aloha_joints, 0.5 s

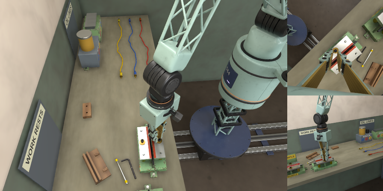R joints -33 41 114 1 25 -97, 619 381 99, -1 1 -100, 78 63 0, 17. Torso joints 220. Base. Camera 718 784 849, -7 -64 -77, -100 10 0
[-0.571, 0.723, 1.984, 0.019, 0.435, -1.695, 0.10, 0.220, 0.000, 0.000, 0.000]

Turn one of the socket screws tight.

[-0.607, 0.717, 2.003, -0.009, 0.423, -1.670, 0.10, 0.220, 0.000, 0.000, 0.000]
